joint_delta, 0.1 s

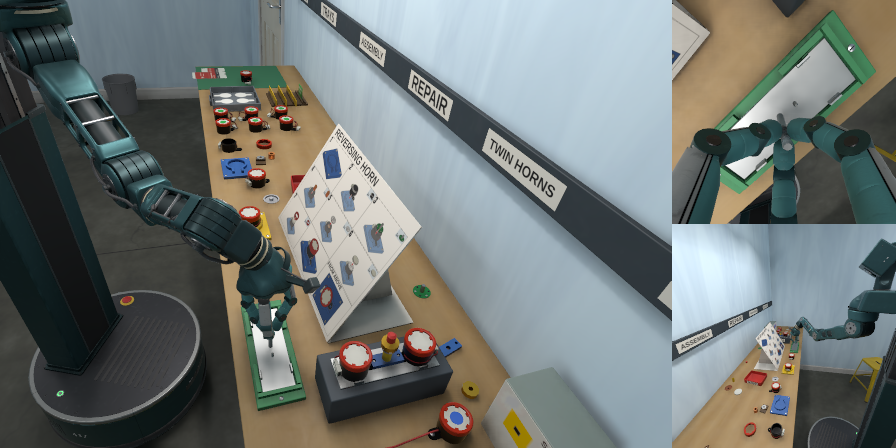R joints 35 57 50 35 -88 104, 620 -313 70, 11 -15 -98, -75 -66 2, 6, tips 0 -11 152, 11 6 153, -10 6 152. Torso joints 594. Base. Camera 757 -787 685, -6 79 -60, 99 13 8

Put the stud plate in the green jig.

R500490548504476523509t500492500i506503499m493504500 B500500500
